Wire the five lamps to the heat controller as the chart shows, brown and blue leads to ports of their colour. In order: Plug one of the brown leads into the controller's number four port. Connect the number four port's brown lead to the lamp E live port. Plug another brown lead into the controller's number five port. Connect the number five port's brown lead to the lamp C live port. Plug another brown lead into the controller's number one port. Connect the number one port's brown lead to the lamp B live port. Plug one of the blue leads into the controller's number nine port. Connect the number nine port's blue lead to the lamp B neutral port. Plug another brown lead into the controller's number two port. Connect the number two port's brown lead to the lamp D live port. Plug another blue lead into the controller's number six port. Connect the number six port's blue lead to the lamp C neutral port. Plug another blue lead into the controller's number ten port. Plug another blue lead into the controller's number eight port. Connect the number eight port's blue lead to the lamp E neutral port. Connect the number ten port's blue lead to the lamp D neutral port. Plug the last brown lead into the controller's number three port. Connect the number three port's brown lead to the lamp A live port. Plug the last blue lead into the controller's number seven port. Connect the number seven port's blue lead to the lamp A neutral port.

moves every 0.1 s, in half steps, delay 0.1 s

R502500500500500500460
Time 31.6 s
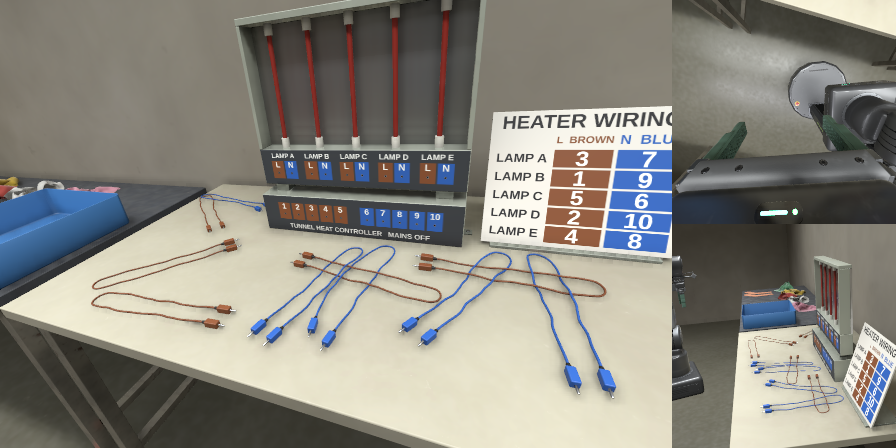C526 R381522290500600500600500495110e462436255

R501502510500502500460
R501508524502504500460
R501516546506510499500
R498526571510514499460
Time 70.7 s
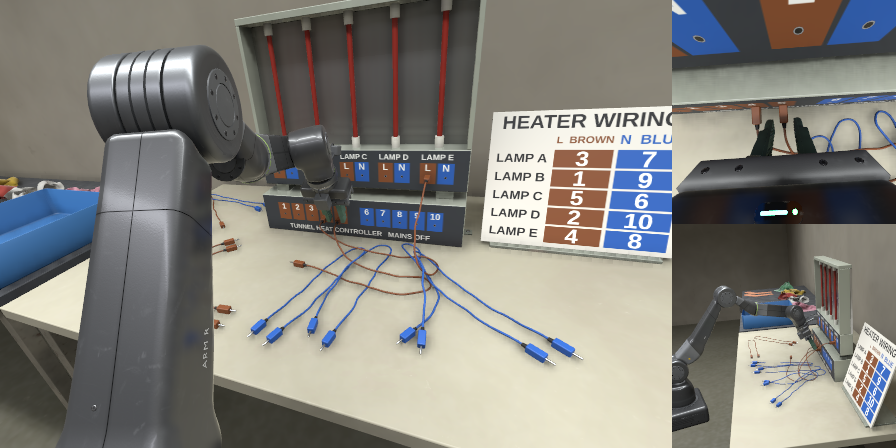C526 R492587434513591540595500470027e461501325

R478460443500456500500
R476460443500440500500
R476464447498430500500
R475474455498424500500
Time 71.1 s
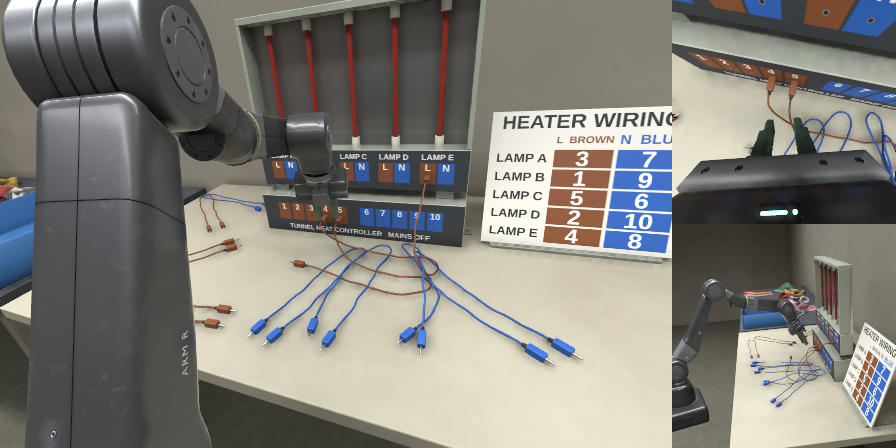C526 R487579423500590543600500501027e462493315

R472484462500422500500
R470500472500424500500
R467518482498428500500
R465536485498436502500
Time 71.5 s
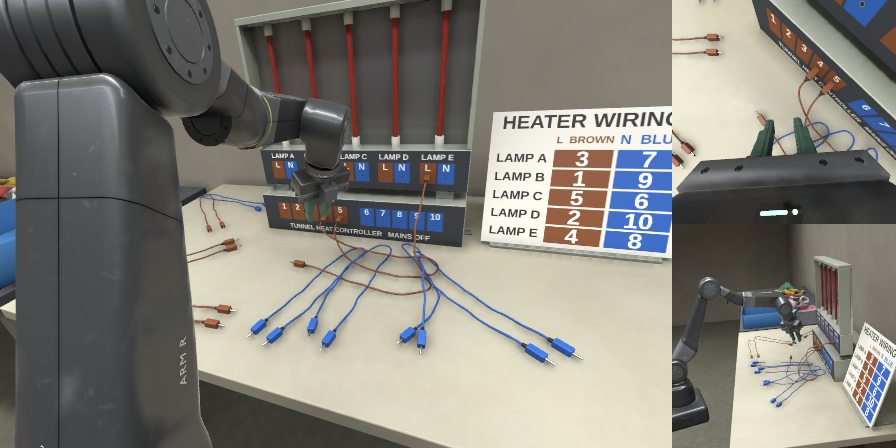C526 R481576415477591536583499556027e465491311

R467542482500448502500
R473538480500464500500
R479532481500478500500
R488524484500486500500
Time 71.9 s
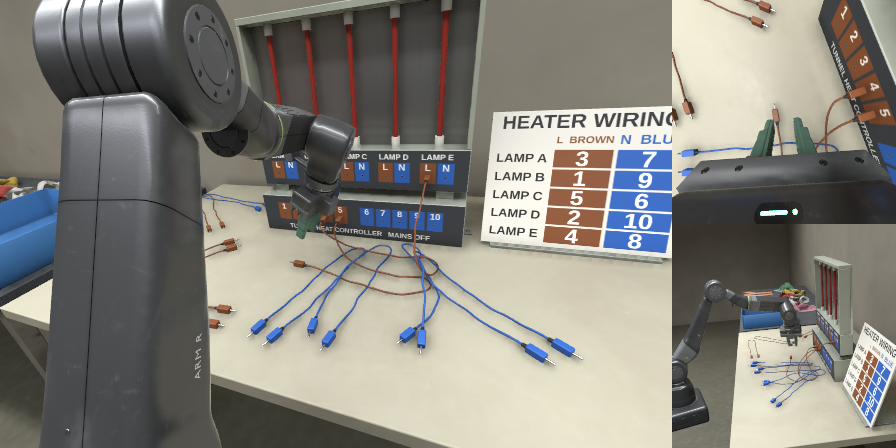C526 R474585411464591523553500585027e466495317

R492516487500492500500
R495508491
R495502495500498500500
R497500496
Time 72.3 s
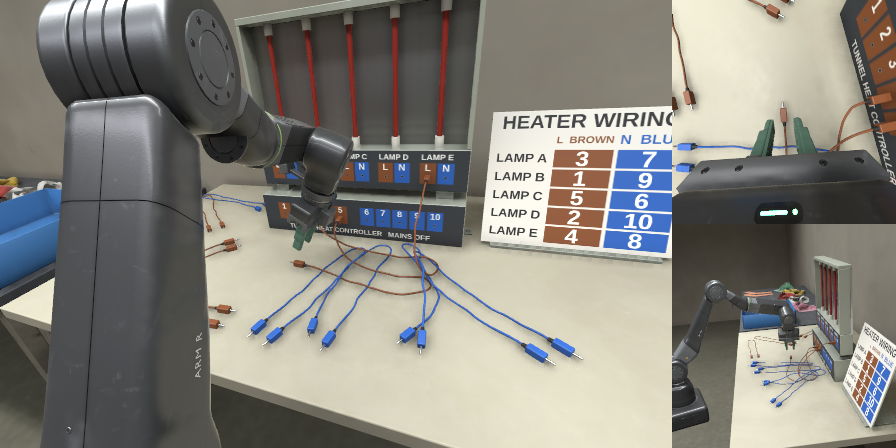C526 R472589409463591521549500587027e466495317

hold
hold
hold
R498510500
R494522501
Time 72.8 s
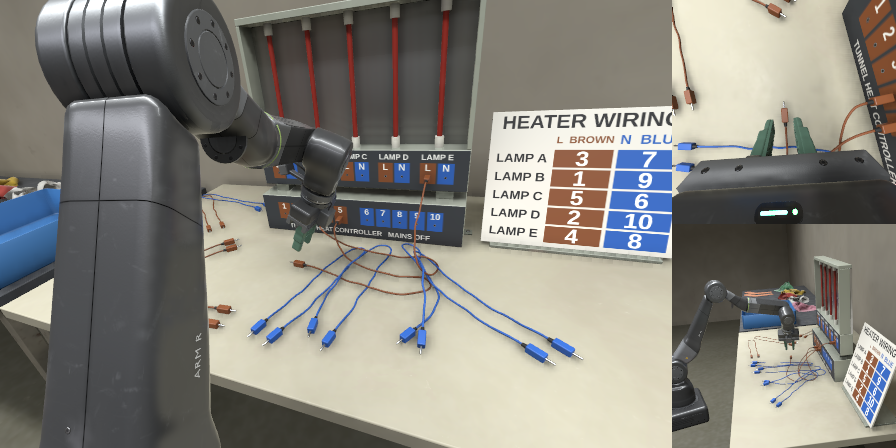C526 R472589409463591520548500588027e466495317

R490538501500498500500
R490546501
R490544501
R492532501
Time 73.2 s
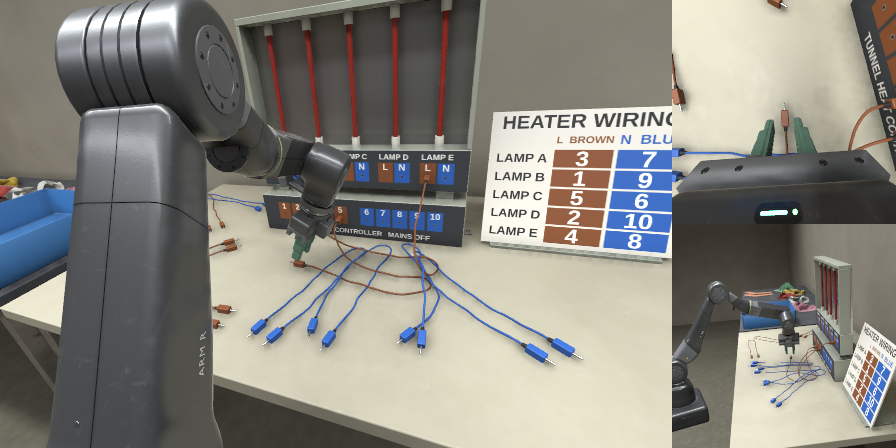C526 R470598410462591520547500588027e466498321

R496522501
R498512498
R498504498
hold
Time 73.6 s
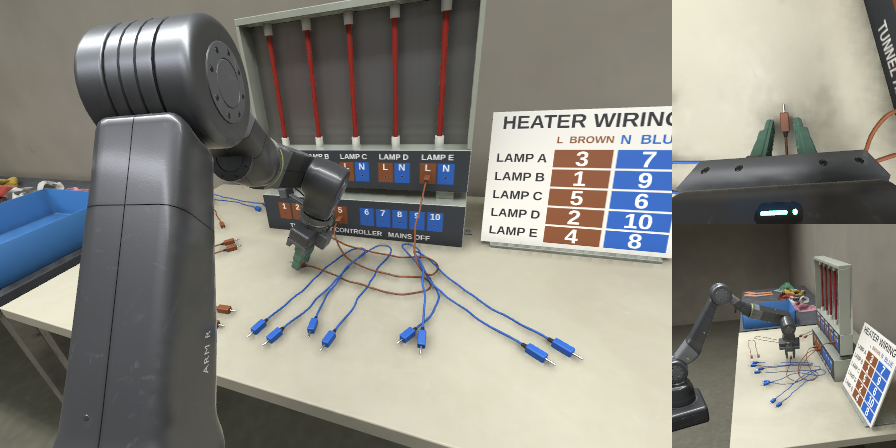C526 R469603410463591520547500588027e465500323

hold
R500498498500500500473
hold
hold
hold
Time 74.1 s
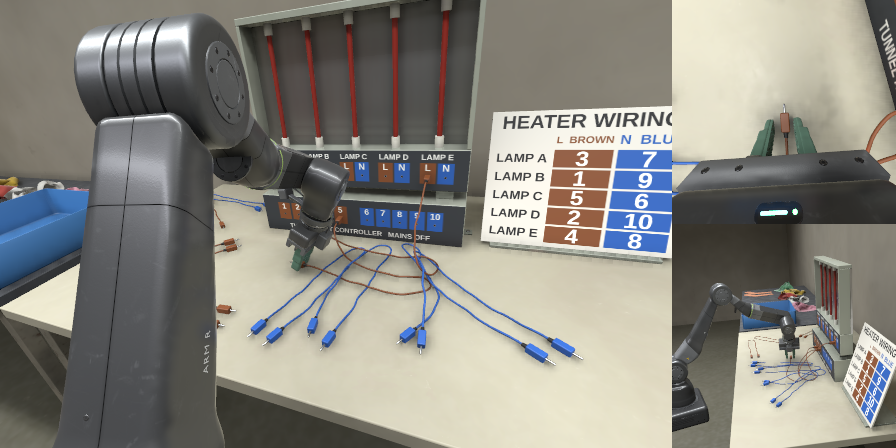C526 R469603410463591520547500588012e465500323

hold
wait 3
R500488498
R500474500500502500500
R502454500500508500500
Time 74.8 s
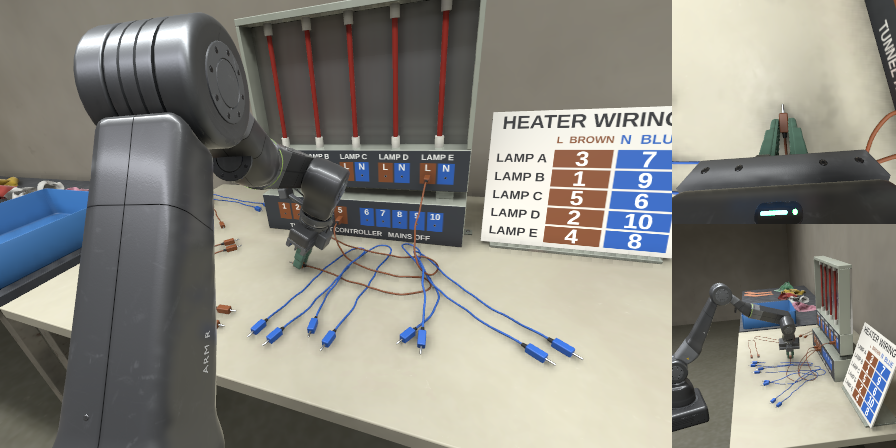C526 R469602410462591520547500588012e465499323

R504440501500516500500
R509428507500532500500
R516424514500546500500
R527428520502560500500
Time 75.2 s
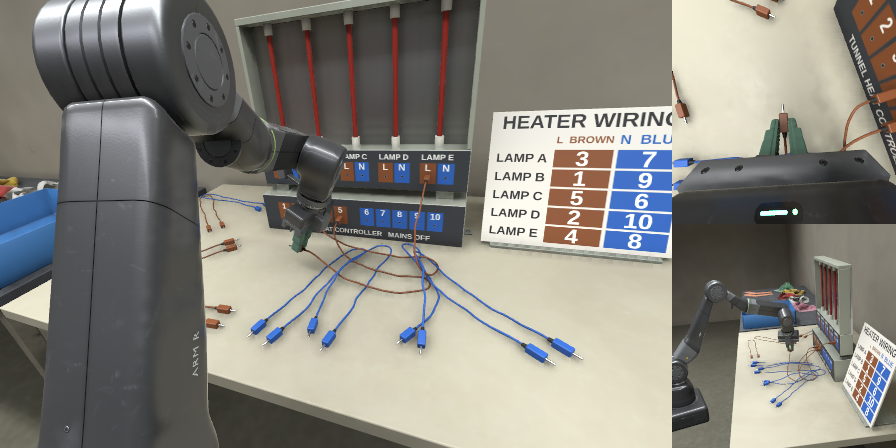C526 R470590411466591525559501580012e464495317

R538436525502572500500
R546442528502578502500
R553448531502580500500
R553452533500578500500
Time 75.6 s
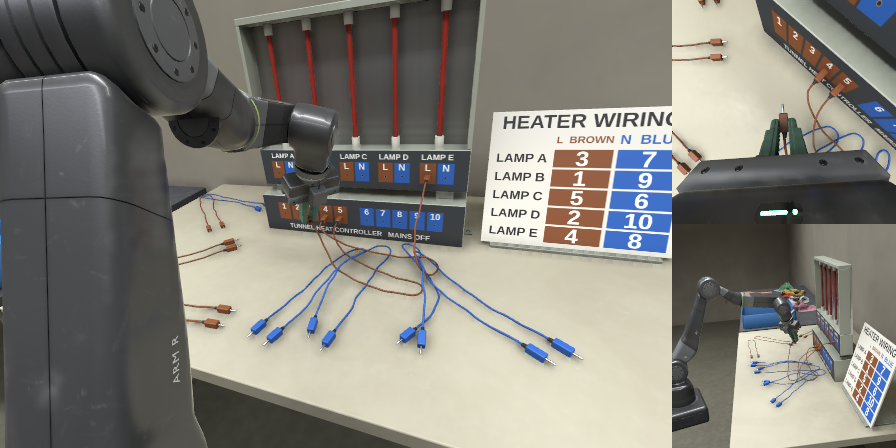C526 R478575417483590540592500540012e462490310

R551454535502574500500
R548462536502564500500
R542472536502552500500
R529482536502536500500
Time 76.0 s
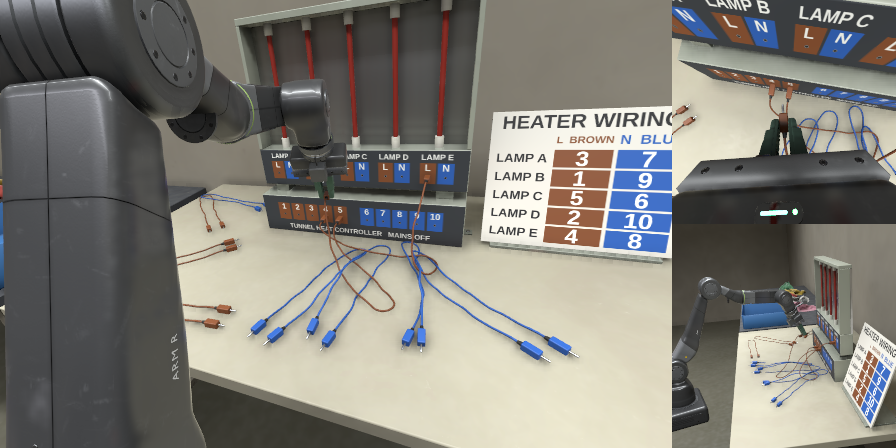C526 R490565425506590543599500485012e461492312

R518492530502522500500
R511496521500512498500
R506496515
R503498508500502500500
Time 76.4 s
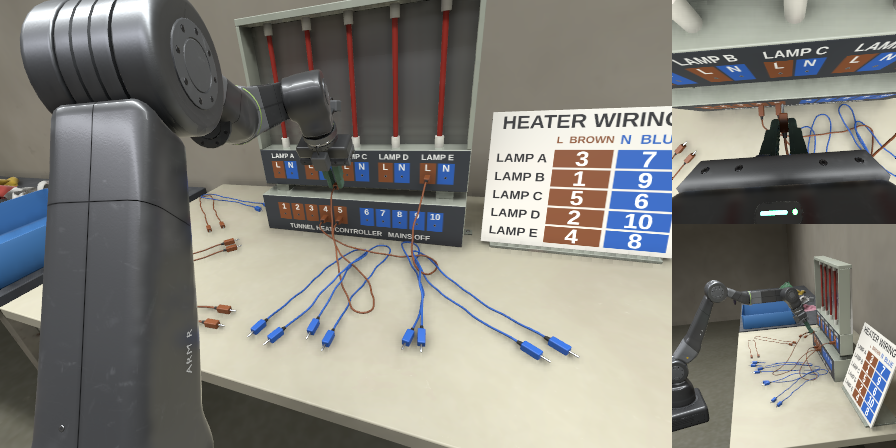C526 R495563432515590541594500466012e462496319

R503500504
hold
hold
hold
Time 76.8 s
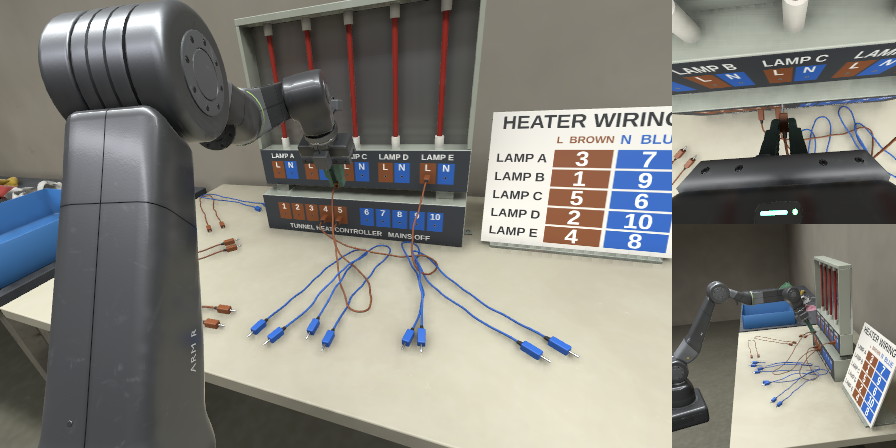C526 R496563433516590541594500465012e462498321

hold
hold
R507498517502500500500
R511498535
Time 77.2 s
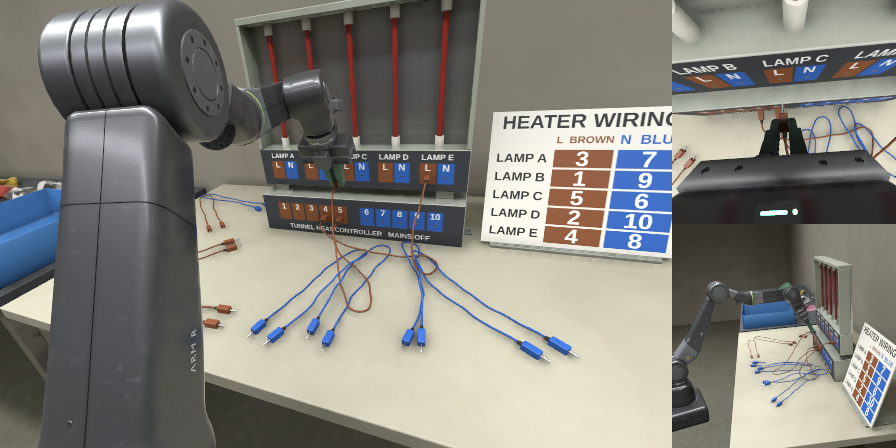C526 R496563433516590541594500465012e462497321

R513500536
R510498529
R509496521
R506498515
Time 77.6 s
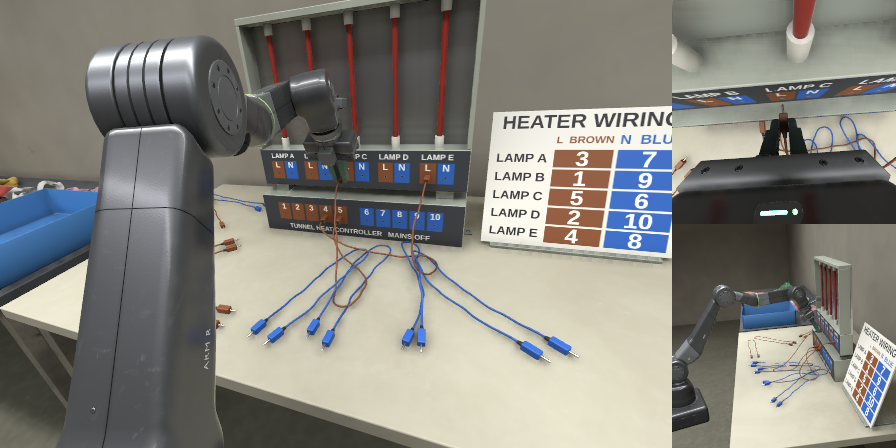C526 R498563441516590542594500465012e463503328

R506498515
R507498517
R507498521
R507498521
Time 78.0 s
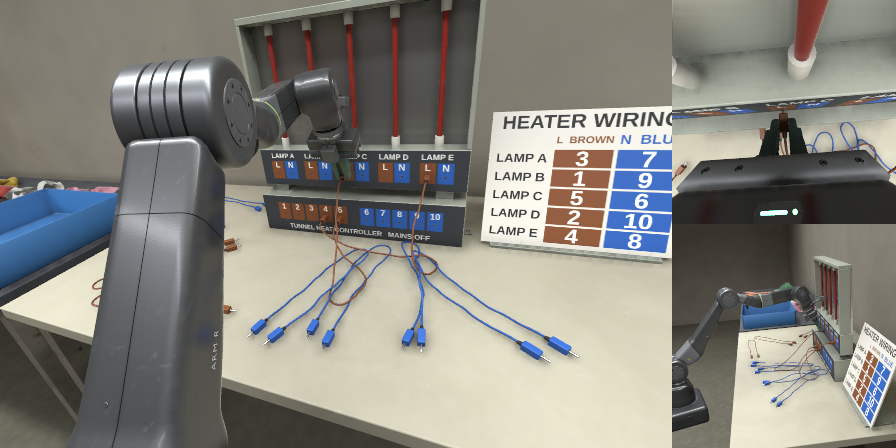C526 R500563444515590541594500465012e464507332

R507498519
hold
hold
R503498504504500499500
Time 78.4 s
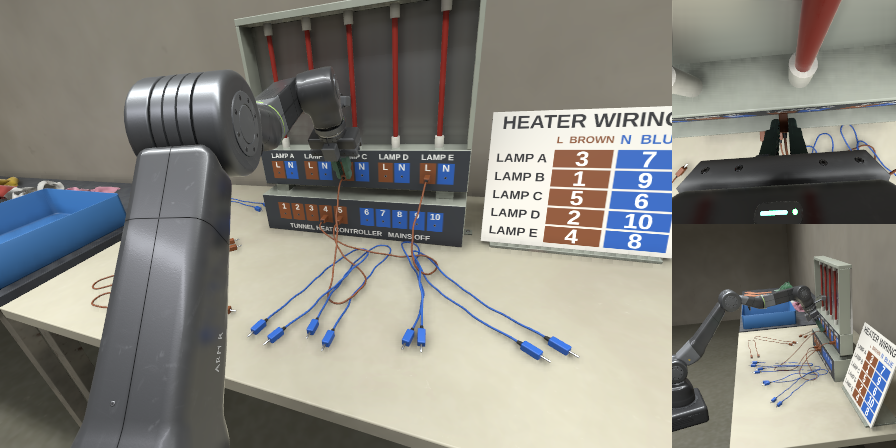C526 R500563445515591540594500465012e465510334

R500498498502500500500
hold
R500498498
hold
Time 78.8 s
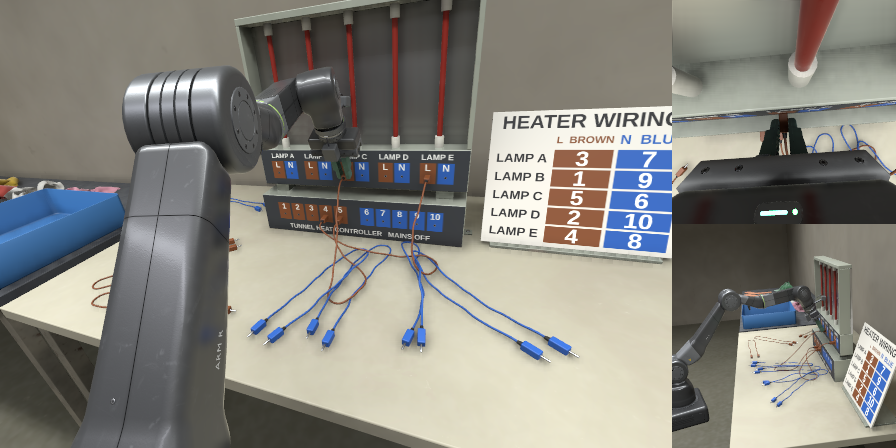C526 R500563445515590540594500465012e465508333

hold
hold
R500498498500500500515
hold
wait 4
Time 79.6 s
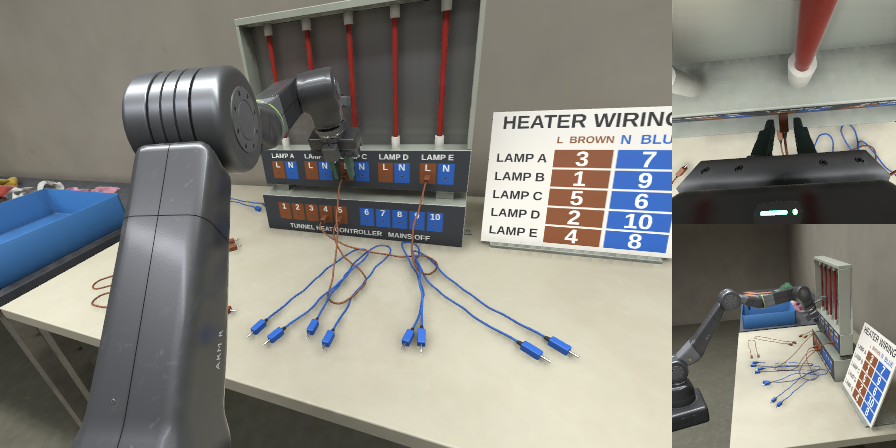C526 R500563445515590540594500465027e465508333

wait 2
R497492490
R493486481
R486476470500502500500
R475474463500504500500
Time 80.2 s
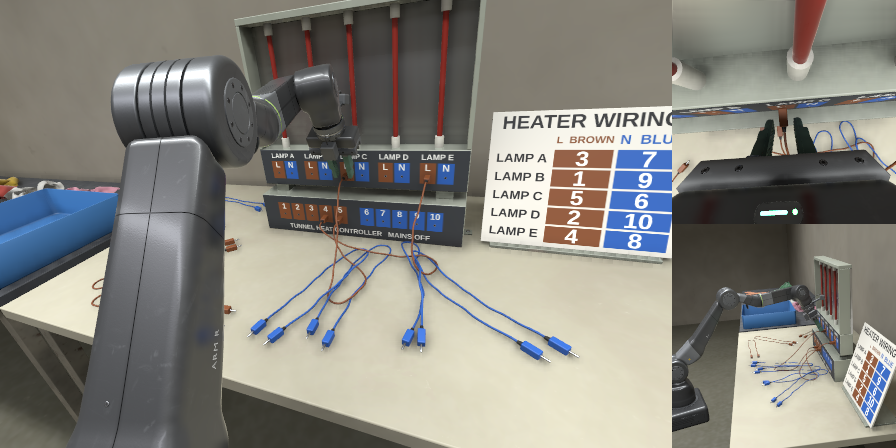C526 R499561443515590540593500465027e464506331

R456480462500510500500
R439492466500516500500
R418510477500522500500
R403524488498528500500
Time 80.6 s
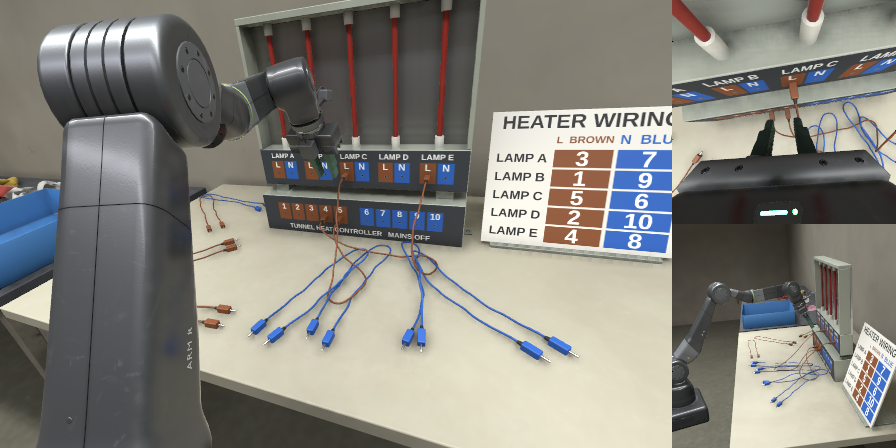C526 R488558435519590539590500456027e459499323

R394534495498530500500
R393538497500532500500
R390536495500532500500
R390536495500532500500
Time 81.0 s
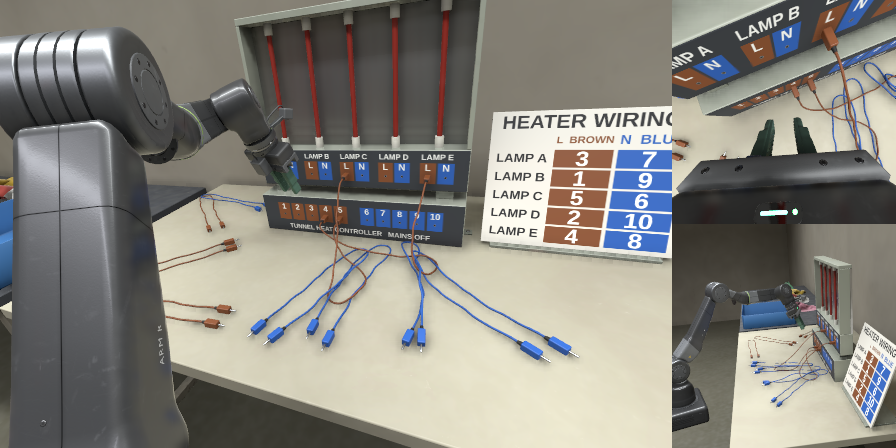C526 R464566434528590533577500436027e448500324

R393538497500530502500
R393538497500530502500
R396536497500530500500
R402538496500528500500
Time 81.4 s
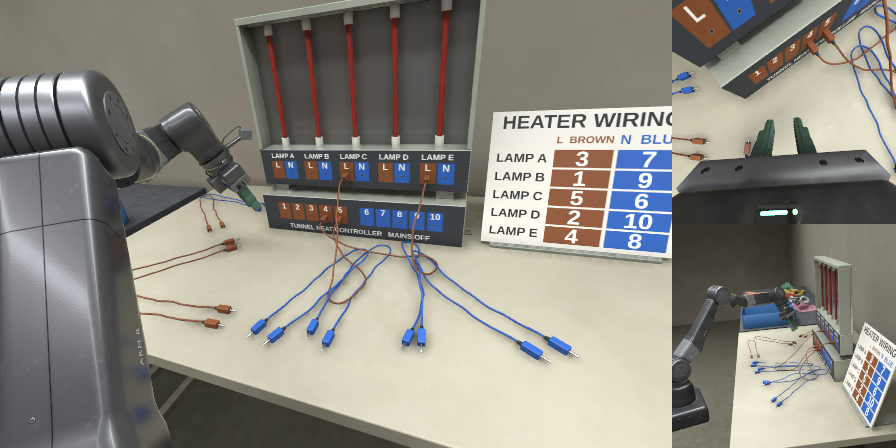C526 R437576434535590524557500418027e431509330

R415540496500524502500
R430540494500518502500
R451536495500510500500
R469528494500504500500
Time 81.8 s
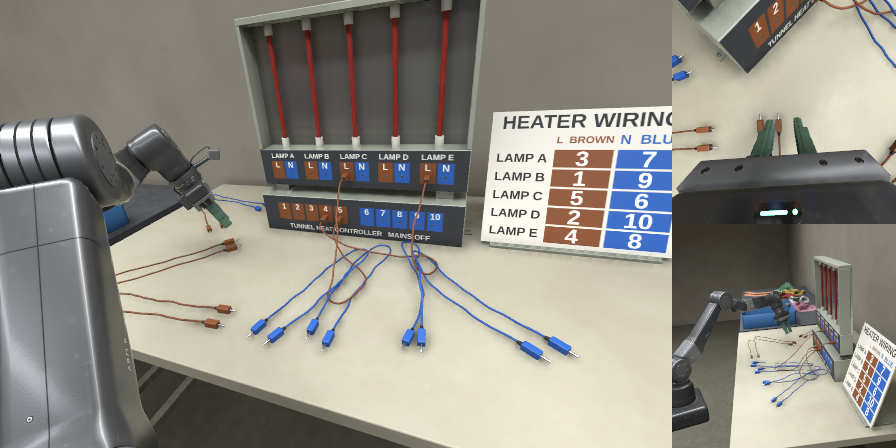C526 R422584433538591519545500411027e423516334

R481520495500502502500
R489514495500502502500
R496508499
R498502498
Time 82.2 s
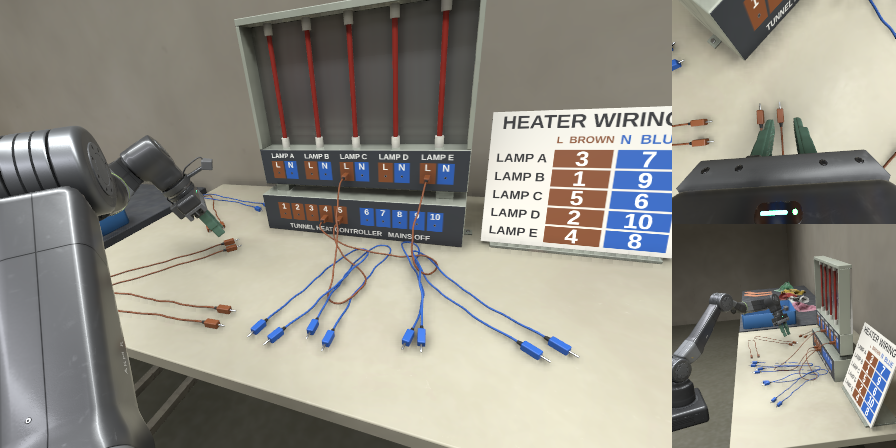C526 R418589433538591518543500410027e419519335

R500500498
hold
hold
R502498498
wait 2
R504508501
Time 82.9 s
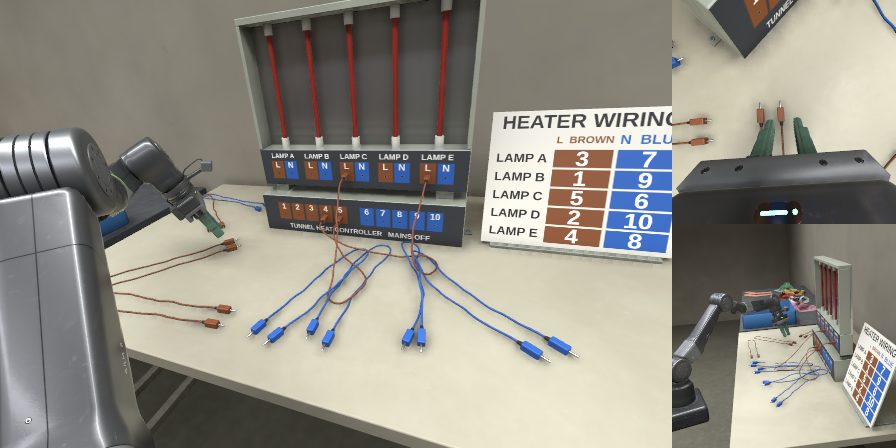C526 R417589433538591518543500410027e419519335

R507520505
R509536509500502500500
R510546511
R509544509
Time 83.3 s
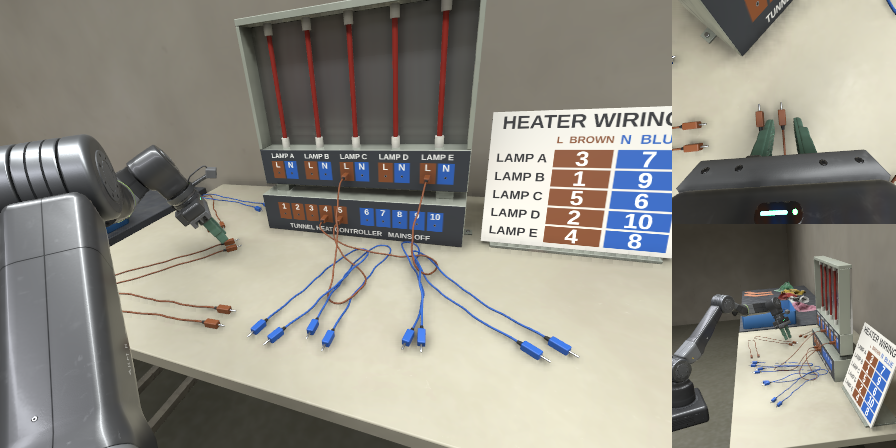C526 R419595435538591518542500409027e419522337

R509534505
R506520501
R502510500
R502504498
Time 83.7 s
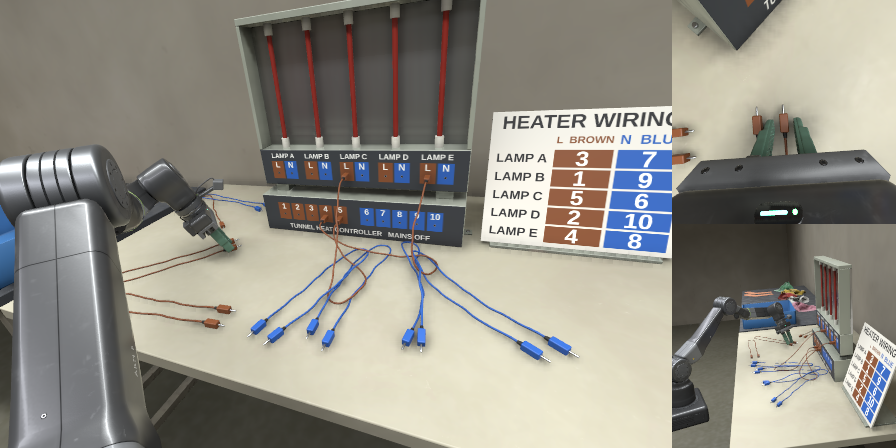C526 R420602436538591518542500409027e419525339

hold
hold
R502498498500500500473
hold
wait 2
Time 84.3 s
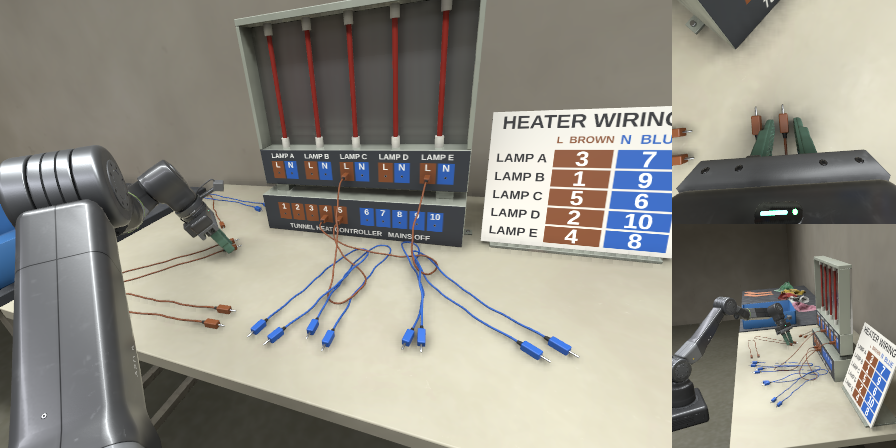C526 R420603436538591518542500409024e419525339

hold
hold
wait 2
R502488498
R502474498
